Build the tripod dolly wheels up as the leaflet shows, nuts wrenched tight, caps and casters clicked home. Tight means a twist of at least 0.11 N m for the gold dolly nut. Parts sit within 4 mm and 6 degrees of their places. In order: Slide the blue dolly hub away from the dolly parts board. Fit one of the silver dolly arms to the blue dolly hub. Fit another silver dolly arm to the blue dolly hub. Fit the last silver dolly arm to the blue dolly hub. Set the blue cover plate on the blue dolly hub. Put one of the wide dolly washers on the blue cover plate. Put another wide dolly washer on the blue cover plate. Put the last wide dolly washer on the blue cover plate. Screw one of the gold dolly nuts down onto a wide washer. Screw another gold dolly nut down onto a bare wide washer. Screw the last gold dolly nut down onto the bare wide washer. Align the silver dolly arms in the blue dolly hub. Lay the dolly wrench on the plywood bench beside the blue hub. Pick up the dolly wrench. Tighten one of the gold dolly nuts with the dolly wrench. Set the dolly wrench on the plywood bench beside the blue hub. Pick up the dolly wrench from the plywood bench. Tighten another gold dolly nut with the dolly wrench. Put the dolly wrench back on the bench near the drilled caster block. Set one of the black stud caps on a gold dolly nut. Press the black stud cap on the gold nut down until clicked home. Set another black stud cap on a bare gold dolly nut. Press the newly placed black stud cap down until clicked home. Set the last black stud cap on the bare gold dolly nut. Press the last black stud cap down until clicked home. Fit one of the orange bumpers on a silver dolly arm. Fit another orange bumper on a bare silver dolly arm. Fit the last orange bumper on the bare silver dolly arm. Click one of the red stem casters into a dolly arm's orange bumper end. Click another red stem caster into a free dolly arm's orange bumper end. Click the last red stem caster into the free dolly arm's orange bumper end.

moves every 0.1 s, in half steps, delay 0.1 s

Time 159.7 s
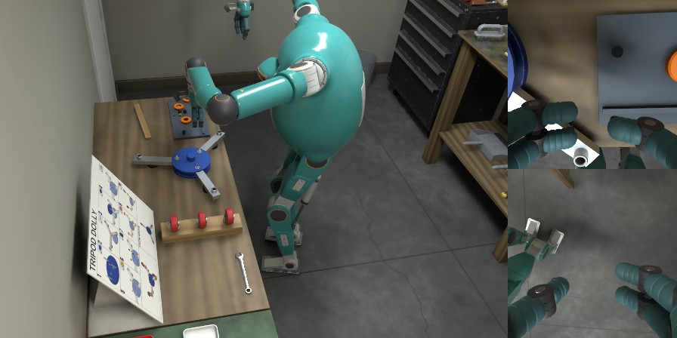C541 R501743756500600500466500594039t500471645i512528646m488528646e555694806 L460775632500600498484502599023t500520629i512481630m488481631e485712564

L497500610502470501500
L495500609500470500500
L495504609500470500500
L496522597502474501500
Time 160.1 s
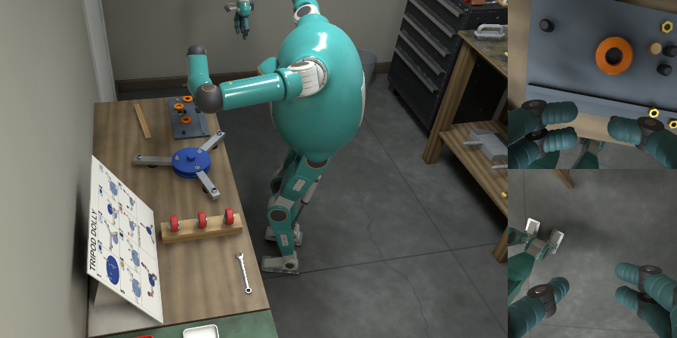C541 R501743756500600500466500594039t500471645i512528646m488528646e555694806 L459775656500600499462501592023t500520629i512481630m488481631e475716585

L496540577502478501500
L498544545502486501500
L499538517
L499522502
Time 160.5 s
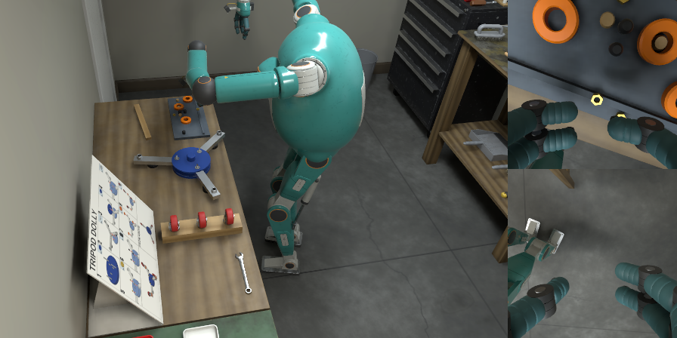C541 R501743756500600500466500594039t500471645i512528646m488528646e555694806 L458781673500600499447501585023t500520629i512481630m488481631e471721601

hold
hold
L500500500
Lt500497500i500503500m500503500
Lt500499500i500501500m500501500
